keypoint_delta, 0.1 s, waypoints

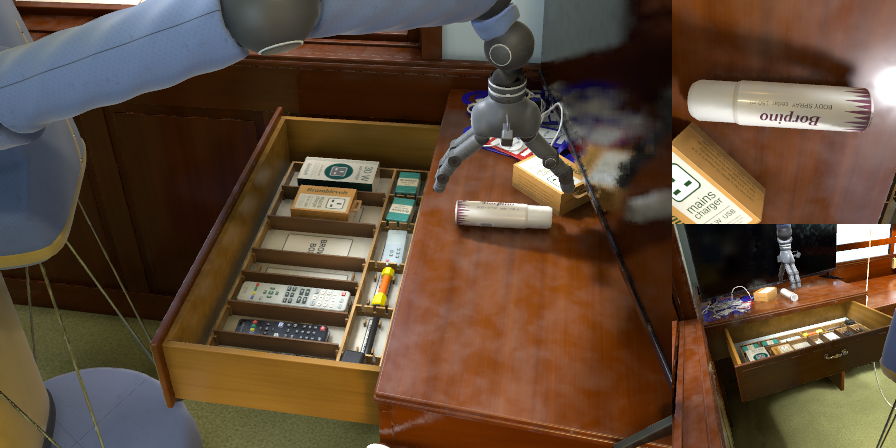R 230 887 1247, 1 100 -1, -98 1 18, 152, tips 0 -109 165, 15 107 167, -15 108 167. Base. Camera 1823, -4 61 79, 100 7 0

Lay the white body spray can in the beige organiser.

R502515501499500499499500499t500501501i500497502m500497502 B500500500
